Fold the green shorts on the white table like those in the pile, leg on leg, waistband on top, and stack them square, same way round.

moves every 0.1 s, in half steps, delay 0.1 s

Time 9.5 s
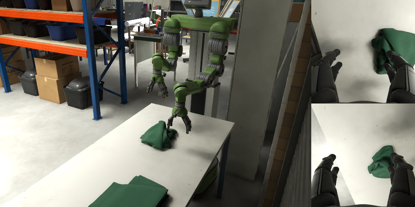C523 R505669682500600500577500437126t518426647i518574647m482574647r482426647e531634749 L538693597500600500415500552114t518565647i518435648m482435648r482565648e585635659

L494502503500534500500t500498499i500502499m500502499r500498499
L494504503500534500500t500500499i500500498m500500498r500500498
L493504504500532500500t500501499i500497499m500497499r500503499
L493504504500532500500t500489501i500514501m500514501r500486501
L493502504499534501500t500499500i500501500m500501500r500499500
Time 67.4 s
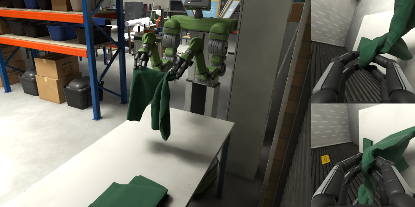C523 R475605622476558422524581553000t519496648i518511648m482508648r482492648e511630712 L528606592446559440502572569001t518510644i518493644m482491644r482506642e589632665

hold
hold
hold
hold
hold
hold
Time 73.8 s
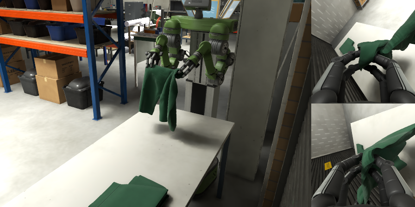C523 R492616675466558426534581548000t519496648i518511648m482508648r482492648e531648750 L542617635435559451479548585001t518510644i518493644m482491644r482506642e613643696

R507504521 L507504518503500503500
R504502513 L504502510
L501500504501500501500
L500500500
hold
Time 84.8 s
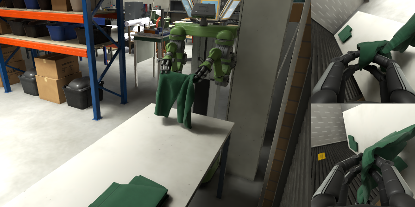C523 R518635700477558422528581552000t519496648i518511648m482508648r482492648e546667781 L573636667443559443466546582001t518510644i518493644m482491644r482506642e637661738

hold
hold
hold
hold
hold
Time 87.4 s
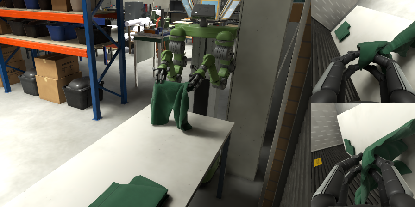C523 R509651691476562425533577554000t519496648i518511648m482508648r482492648e545674778 L562647656446563444465544583001t518510644i518493644m482491644r482506642e630665730

R468516459506500500500 L471518461504500496500
R468518459506500500500 L472518463503500497500
R470518457504502501500 L475518463503500497500
R471518459506502503500e490498481 L475520463506500497500e472502466
R472520460507502502500e483490469 L475520463506500497500
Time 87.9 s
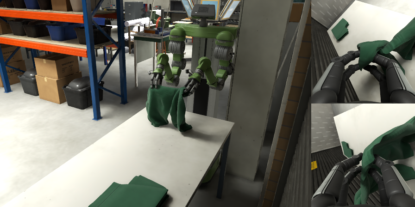C523 R500656680476566429534574558000t519496648i518511648m482508648r482492648e539673769 L554653645449567447467542585001t518510644i518493644m482491644r482506642e623663721

R474522461508502500500e482492464 L477520461503500497500
R475522460507502502500e482494464 L477522461504500496500
R475522460507500502500e485494467 L477522461504500496500
R475524460507500502500e482494467 L476524464504500496500
R477526461507502502500e484496466 L478526466503500497500e488496484
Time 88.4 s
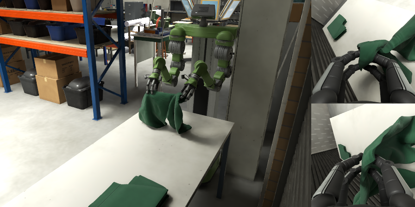C523 R492663668474571435534570563000t519496648i518511648m482508648r482492648e535670760 L547660633452572450469539587001t518510644i518493644m482491644r482506642e616662712

R477526461507502502500e492496480 L479526464503500497500e482494476
R478528463506502500500e485494470 L482526464504498496500e489496483
R478530463506502500500e490498481 L481528466504500496500e479496470
R479530462506500500500e485496467 L481530466506500497500e488500481
R481530463507500502500e490496479 L481528463503500497500e481498471
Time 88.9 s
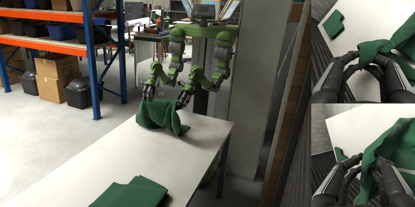C523 R485672657473575439535566566000t519496648i518511648m482508648r482492648e531669752 L541668624455576453471537588001t518510644i518493644m482491644r482506642e611661705

R479532464507502502500 L482530464503500497500
R481532466507502499500 L482530467503500497500
R481534466506502500500 L482534470504500496500
R482536467506500500500 L482534470504500496500
R483538469506500500500 L485536470
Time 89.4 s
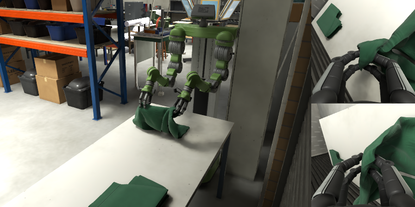C523 R480681647473579445536561570000t519496648i518511648m482508648r482492648e528666744 L536677614458579456472534590001t518510644i518493644m482491644r482506642e606659698

R482536470506500500500 L486536472503500500500
R483538471504502501500 L485536473504500499500
R483538471504502501500 L485536473503500497500
R486542472503500500500 L486540474
R485542473503500500500 L488540476501500499500
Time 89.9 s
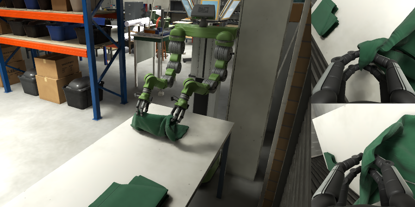C523 R475692639473582449536558573000t519496648i518511648m482508648r482492648e525664738 L531688606460582459473532591001t518510644i518493644m482491644r482506642e602657692

R486542477504500499500 L488538479503500497500
R489538480506500500500 L489534480
R490530484 L492528486501500499500
R495522489 L496520490
R499510496 L499508496
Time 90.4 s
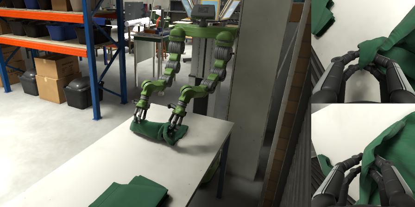C523 R472702633473584452537555575000t519496648i518511648m482508648r482492648e522661732 L528697601462584461474531591001t518510644i518493644m482491644r482506642e598656687

hold
hold
hold
hold
hold
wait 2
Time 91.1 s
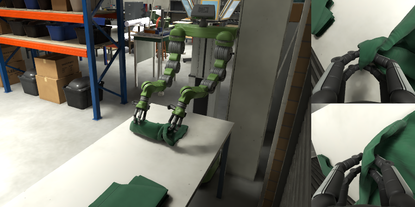C523 R472703632473583452537555575000t519496648i518511648m482508648r482492648e522661731 L528698600462583460473531591001t518510644i518493644m482491644r482506642e598656687

B504500500
B513500500
L500500500 B525500500
B535500500
B541500500
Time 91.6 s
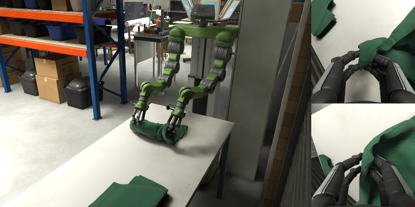C523 R469702627473583451536556575000t519496648i518511648m482508648r482492648e519661727 L525697595461583460473531591001t518510644i518493644m482491644r482506642e595656682

B541500500
B536500501
B527500501
B514500500
hold
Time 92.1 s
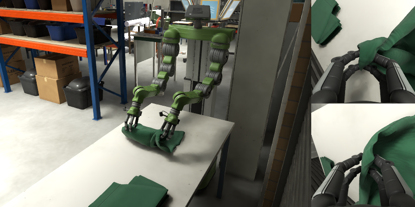C523 R459704610473584452537555575000t519496648i518511648m482508648r482492648e510662711 L515699578462584461473531591001t518510644i518493644m482491644r482506642e586656666

hold
hold
hold
hold
hold
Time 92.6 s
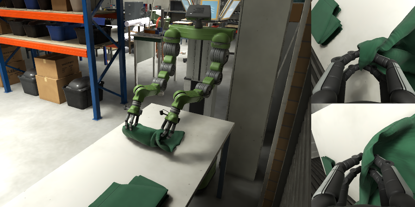C523 R459703611473583452536555575000t519496648i518511648m482508648r482492648e510661710 L516698580462583460473531591001t518510644i518493644m482491644r482506642e585656665

hold
hold
hold
hold
L501498501
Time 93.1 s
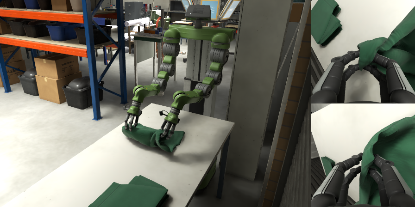C523 R459703611473583452537555575000t519496648i518511648m482508648r482492648e509661710 L515698579462583460473531591001t518510644i518493644m482491644r482506642e585656665

hold
R503498503 L503498503 B501500500
R506498509 L504496507 B503500500
R507498513 L507496513 B506500500
R510498516 L510498516 B508500500
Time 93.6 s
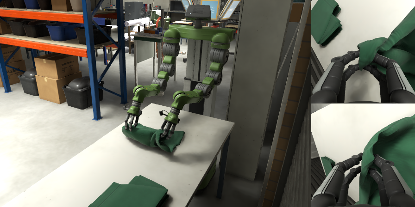C523 R459703611473583452537555575000t519496648i518511648m482508648r482492648e509662710 L515698579462583460473531591001t518510644i518493644m482491644r482506642e585656665

R511500520 L512500519 B510500500
R514500523 L514500523 B513500500
R514498526 L515496527 B515500500
R515498527 L515498527 B515500500
R517500529 L515500527 B515500500
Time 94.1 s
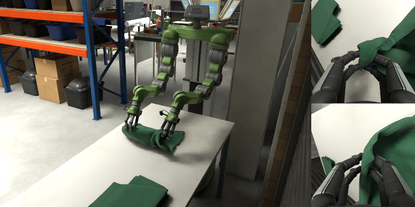C523 R459703611473583452537555575000t519496648i518511648m482508648r482492648e509665710 L515698579462583460473531591001t518510644i518493644m482491644r482506642e585659665

R518496527 L517498529 B515500500
R517498526 L518496527 B515500500
R515498524 L517498526 B514500500
R514500523 L514498523 B512500500
R510498519 L510500519 B510500500
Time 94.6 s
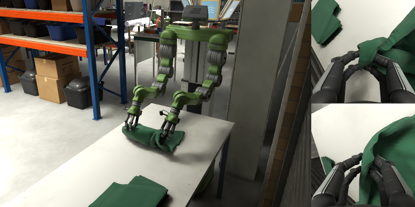C523 R459703611473583452537555575000t519496648i518511648m482508648r482492648e508669709 L515698579462583460473531591001t518510644i518493644m482491644r482506642e585663664

R507498516 L508496514 B507500500
R505498511 L505496511 B505500500
R504498507 L504498507
hold
hold
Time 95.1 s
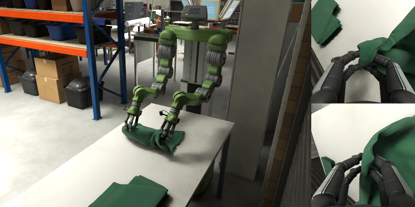C523 R459703611473583452537555575000t519496648i518511648m482508648r482492648e508670709 L515698579462583460473531591001t518510644i518493644m482491644r482506642e585664663

hold
hold
hold
R501508501e499508499 L501506501e499508499
R501522501e499524499 L501522501e499524499
R501538501e499538499 L503538503e499538499
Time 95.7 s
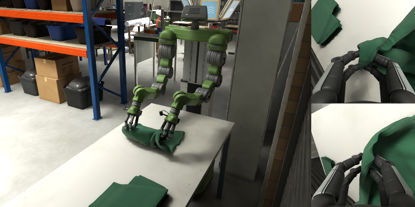C523 R459704611473583452537555575000t519496648i518511648m482508648r482492648e508671709 L515699579462583460473531591001t518510644i518493644m482491644r482506642e585664663

R501546501e499544499 L501546501e499544499
R501546501e499544499 L501544501e499544499
R500536503e499540499 L500534503e497540497
R500518503e497526497 L500518503e497526497
hold
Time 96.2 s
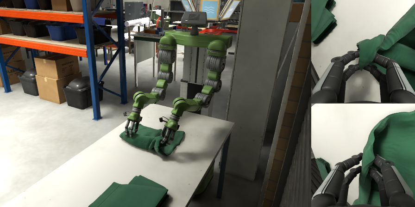C523 R459714611473583452537555575000t519496648i518511648m482508648r482492648e508682709 L515709579462584460473531591001t518510644i518493644m482491644r482506642e585675663

hold
hold
hold
hold
R501500501503500497500 L503502500503500497500
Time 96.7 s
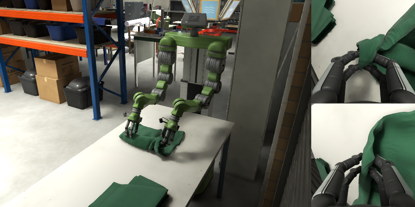C523 R459716611473583452537555575000t519496648i518511648m482508648r482492648e508683709 L515711579462583460473531591001t518510644i518493644m482491644r482506642e585676663

R501502499506500497500 L503504500504500496500
R500504497510500496500 L501506499507500493500
R501508499511500495500 L500508497509500492500
R500510497513502493500 L500508497511500489500
R500510497514502492500 L501512499511500489500
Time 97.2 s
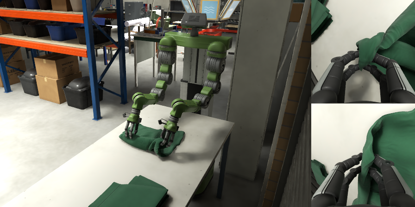C523 R459717610476587457538549578000t519496648i518511649m482508648r482492648e506681705 L515712578466587464475528593001t518510644i518493644m482491644r482506642e583674660

R501508496514500492500i500454466 L500512497511500489500
R500508497514500492500r500543468 L500512497511500489500
R500508497514500492500 L500508497512500486500
R500508497516500490500 L503510497512500486500
R501510496516502490500 L503510497511500489500
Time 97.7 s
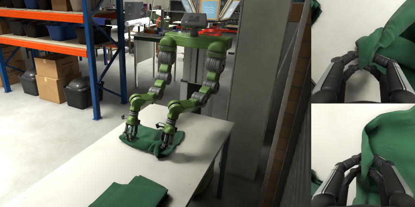C523 R459720609483594470542535584000t519496647i518511649m482508648r482493647e503675698 L515716577477594475478520595001t518510644i518493644m482491644r482506643e578669654

R501508496514502492500 L503512497511498489500
R503508497514500492500 L500512497511498489500
R501508499514500492500 L500510497511500489500
R500508497514500492500 L500510497511500489500
R500506497513500493500 L501508499509500489500
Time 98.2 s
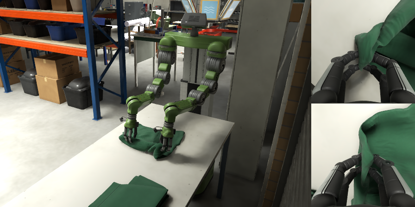C523 R459723608490598482545521587000t519496647i518511649m482508648r482493647e499668690 L516719577486598484479513597001t518510644i518493644m482491644r482506643e572662647

R501504499509500494500 L501506499507500490500
R501504501507500496500 L503504500506500494500
hold
L503500503501500499500
hold
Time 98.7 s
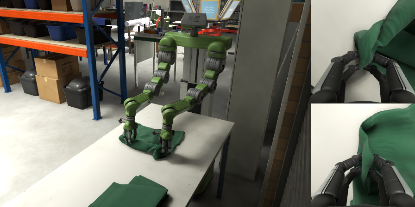C523 R459725608494599490546512588000t519496647i518511649m482508648r482493647e496662685 L516721576493599490479508598001t518510644i518493644m482491644r482506643e569657643

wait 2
Lt500475486
Rt499525483i500460473m500462474r500536475 Lt500480489i500527483m500529482r500474485
Rt499506493i500482488m500484489r500514490 Lt500494497i500509495m500510495r500493497
Rt499486499i500505497m500508498r500491498 Lt500509501i500489502m500491501r500511503
Rt499481500i500513499m500515499r500484500 Lt500513502i500484503m500486502r500517504
Rt499480501i500516500m500517500r500482501 Lt500513502i500482503m500484502r500519504
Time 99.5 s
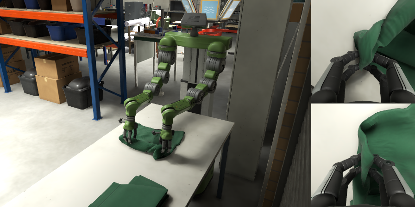C523 R459725608494599490546512588000t519493645i518510646m482509646r482491646e496662685 L516721576493599490479508598005t518513645i518491644m482490645r482508643e568657643

Rt500489501i500512501r500487501 Lt500508501i500488502m500490502r500511502
Rt500498500i500504500m500504500r500496500 Lt500502501i500496501m500496501r500504501
Rt500499500i500502500m500502500r500498500 Lt500501500i500499500m500498500r500501500
Rt500494500i500507500m500506500r500494500 Lt500506500i500494500m500493500r500506500
Rt500491500i500509500m500509500r500492500 Lt500508500i500492500m500491500r500509500
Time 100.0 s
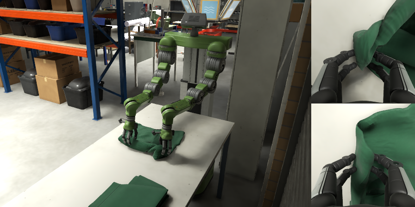C523 R459725608494599490546512588032t518476647i518524646m482524646r482475646e496662685 L516722576493599491479508598033t518525647i518475647m482476647r482524647e568657643

Rt500493500 Lt500507500
Rr500496500
hold
Rt500499500i500501500m500501500r500498500
Rt500495500i500505500m500505500r500494500 Lt500505500i500494500m500495500r500505500
hold
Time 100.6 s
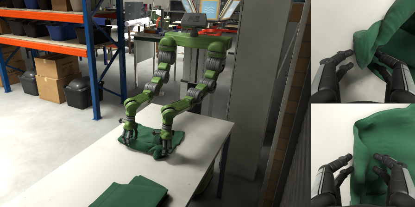C523 R459725608494599490546512588050t518467647i518533646m482533646r482467647e496662685 L516722576493599491479508598049t518533647i518468647m482467647r482533647e568657643

hold
hold
hold
Lm500499500
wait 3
Rt500499500i500501500m500501500 Lt500501500m500499500r500501500
R503492503 L501492501i500499500
R501482501r500499500 L503484500
R500472503t500498500i500502500m500502500r500498500 L507474499t500502500i500498500m500498500r500502500
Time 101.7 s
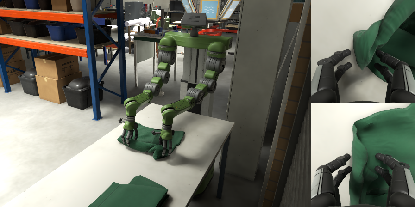C523 R459725608494599490546512588060t518462647i518538646m482538646r482462647e496662685 L516721576493599491479508598060t518538647i518462647m482462647r482538647e568656643

R500464503t500499500m500501500r500499500 L510466499t500501500i500499500m500499500r500501500
R499456504t500497500i500503500m500503500r500497500 L511460497t500503500i500497500m500497500r500504500
R499452504t500499500i500501500m500501500r500499500 L511456497t500501500i500499500m500499500r500501500
R499452504t500497500i500503500m500504500r500496500 L513456496t500503500i500496500m500496500r500504500
R499452504m500503500 L513456496
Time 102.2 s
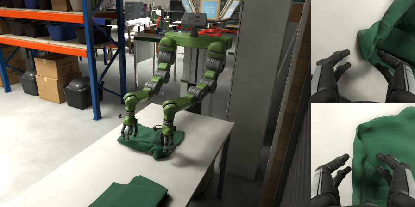C523 R459715608494599489546512588065t518459647i518540646m482540646r482460647e496659685 L518713575493599490479508598065t518540647i518460647m482460647r482540647e569654642

R496452507 L514456497
R497454508r500499500 L517458497t500501500
R496456513 L521458499
R496456515 L523460500
R493456518 L524460502
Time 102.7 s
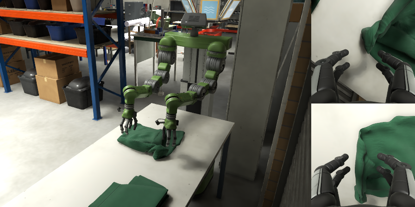C523 R458703609494599489546512588069t518458647i518542646m482543646r482457647e495655685 L522702573493599490479508598069t518542647i518457647m482457647r482543647e571649642

R493456521 L525460503
R491456525 L527460505
R491458528 L530462505
R491460528 L530462505
R491462528 L528466506
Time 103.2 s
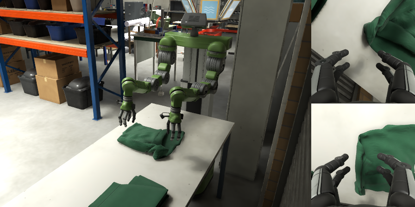C523 R455692615494599489546512588069t518457647i518542646m482543646r482457647e494652687 L528692574493599490479508598070t518543647i518457647m482457647r482543647e575646643

R493470524 L524472505e510496502
R494478520 L520480506e506502497
R498486513 L513488504e501502496
R498494507 Le499498496
hold
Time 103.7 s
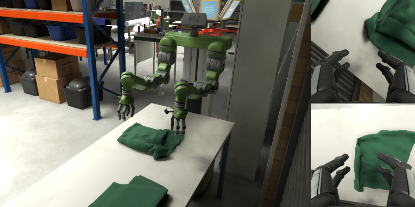C523 R453685620494599489546512588069t518457647i518542646m482543646r482457647e493649690 L534685574493599490479508598070t518543647i518457647m482457647r482543647e578645644

L501498501
hold
hold
R503496503
L501496504
hold
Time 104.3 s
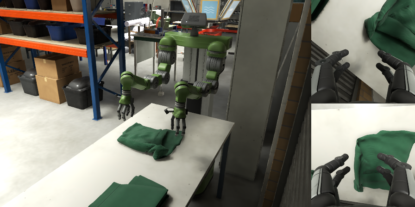C523 R453685620494599490546512588069t518457647i518542646m482543646r482457647e493649690 L534685574493599491479508598070t518543647i518457647m482457647r482543647e577645643

hold
R507502502499504501500t500501500m500499500r500501500 L500504500501498501500
R513506502497506503500t500502500i500498500m500497500r500503500 L501508499504494504500i500501500m500501500
R521512502496508501500t500505500i500492500m500492500r500508500 L501512496507490507500
R527516499494508503500t500502500i500498500m500498500r500502500 L502516493510488510500t500499500r500499500
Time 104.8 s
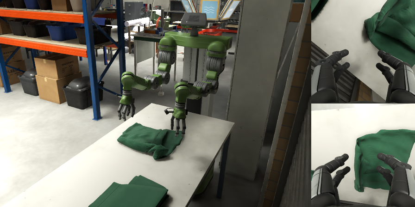C523 R454686620493599489547513587068t518458647i518542646m482543646r482457647e494650690 L534686574493599491478507597070t518543647i518457647m482457647r482543647e578645643

R530520499496510504500t500505500i500494500m500494500r500506500 L502520493511486511500
R530522499496512504500t500513498i500483497m500483497r500517497 L500522492511484511500
R531522498493512504500t500502500i500498500m500498500r500502500 L500522492511484511500
R530522496493512504500t500509499i500487498m500487498r500513498 L500522492511484511500
R528524498494512503500t500498501i500505501m500505501r500495501 L499520493511484511500t500496499i500506499m500506499r500494499
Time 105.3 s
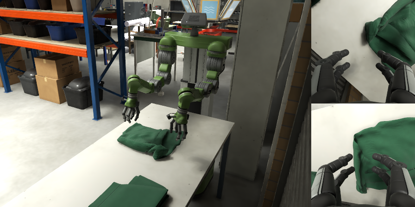C523 R461691619489598486554518582046t518468646i518530645m482530645r482470646e500658693 L533691572485599499466495594068t518542647i518458647m482458647r482542647e580644639

R525524498494512503500t500501501i500501501m500501501r500499501 L500522494511484511500t500499500i500502500m500502500r500499500
R525524498494512506500 L500522492510484510500t500496500i500506500m500506500r500494500
R527524496494512506500t500502500i500499501m500499501r500501501 L500522492511484511500t500501500i500499500m500499500r500501500
R526526495493512504500t500506499i500493499m500493499r500508499 L502522493511484511500m500499500
R524526493493512504500t500503500i500498500m500498500r500502500 L500522494511484511500t500501500
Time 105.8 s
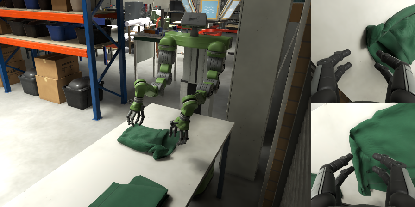C523 R467697618483597482562525574046t518468647i518531646m482531646r482469647e505666696 L532697570475597507454482587061t518539647i518462647m482462646r482538647e582645635

R523526495494510503500t500504499i500495499m500495499r500506499 L499524493511484511500r500501500
R523528495496510504500t500510497i500486496m500486496r500514496e507512502 L499522493511484511500e509512483
R520526495496510504500t500502500i500498500m500498500r500502500e515514504 L500522494511484511500
R521528493496508504500t500507499i500491498m500491498r500509498 L500522494511484511500t500499500i500501500m500501500r500499500
R521528493496508504500t500497502i500505502m500505502r500495502 L502522493511484511500
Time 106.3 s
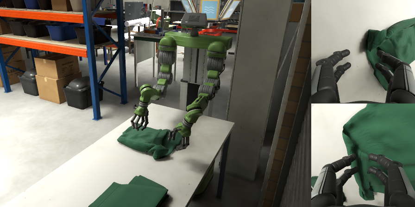C523 R473704615478595479568530566027t518478645i518520644m482521644r482480645e510671698 L532703568464592513445468577064t518540647i518460647m482460646r482540646e584647631

R520528495496508504500t500500501i500502502m500502502r500497502 L499522493511484511500
R518528493496508504500r500496502 L499522493511484511500i500501500r500499500
R518530493496508504500t500501501i500500501m500500501r500500501e507506499 L500522494510484510500t500499500i500501500m500501500e507518487
R517528495496508504500t500504499i500494498m500494498r500506498e507498502 L500520494510484510500t500495500i500507500m500507500r500493500e509520489
R516526496496508504500t500502500i500498500m500498500r500502500 L499518496510486510500t500499500i500501500m500501500r500499500
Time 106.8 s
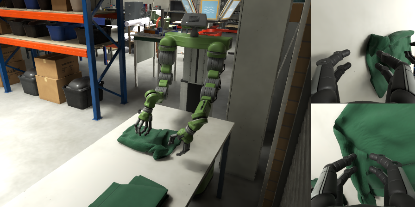C523 R479713613472593477572536559029t518478647i518522647m482523647r482478647e514675699 L531710565452586517438453563062t518539647i518461647m482461646r482539647e587649628

R511520495t500504499i500494499m500494499r500506499 L499512496507488507500
R507516499497504503500t500500501i500501501m500501501r500498501 L499510499506492506500
R503506500t500499500
L500500503
Rt500499500
